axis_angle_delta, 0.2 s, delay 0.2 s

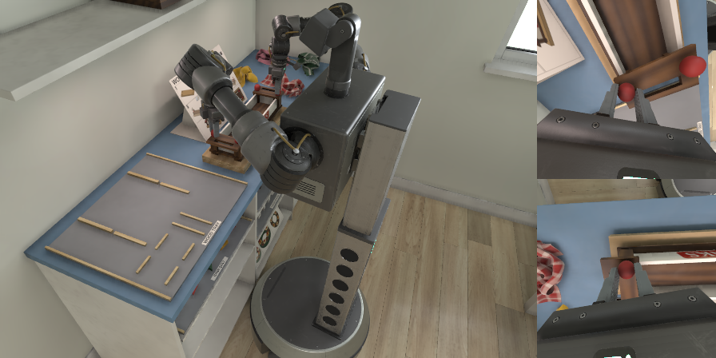R 465 -493 143, 0 0 -100, -28 96 0, 28. L 527 -69 138, 0 0 -100, -85 52 0, 29. Base. Camera -196 870 948, 34 -66 -67, -88 -48 3

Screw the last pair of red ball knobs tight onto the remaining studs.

right position: -0.1 0.1 0.0; rotation: 0.01 0.01 -1.00 22.2; gripper: 0.0
left position: 0.0 0.0 0.0; rotation: 0.00 0.00 -1.00 22.1; gripper: 0.0
base: 0.0 0.0 0.0
